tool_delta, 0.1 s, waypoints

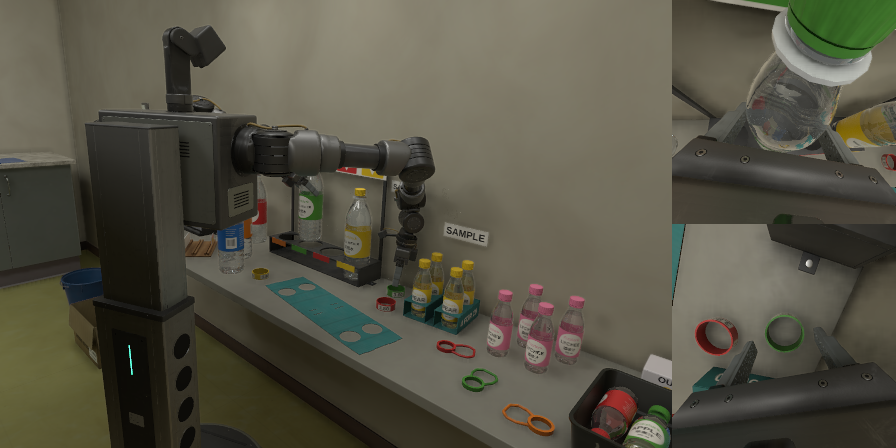R 229 570 1403, -14 99 4, 24 0 97, 80. L -93 338 1700, 61 68 41, 56 0 -83, 92. Base. Camera 629, 1 27 96, 100 -4 0

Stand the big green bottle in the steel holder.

R499499503499499500500 L503501495501501499487 B500500500
